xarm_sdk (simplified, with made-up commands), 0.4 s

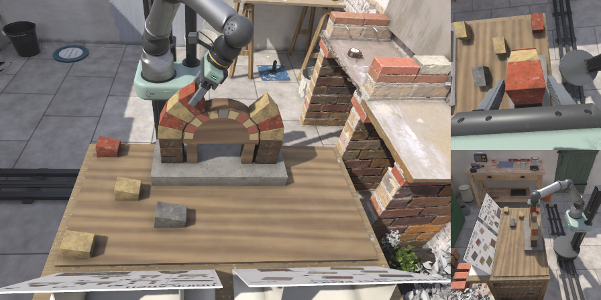R 576 170 327, -1 -51 -86, -100 1 0, 72. Base. Camera 1344 181 858, -71 9 -70, 6 100 7
arm.set_servo_cartesian([575.7, 169.7, 327.0, 179.9, -30.8, -90.6])
arm.set_gripper_position(555)
base.move(0.0, 0.0, 0.0)

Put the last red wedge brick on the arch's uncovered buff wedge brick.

arm.set_servo_cartesian([569.6, 136.0, 416.6, 179.9, -27.8, -90.6])
base.move(0.0, 0.1, 0.0)
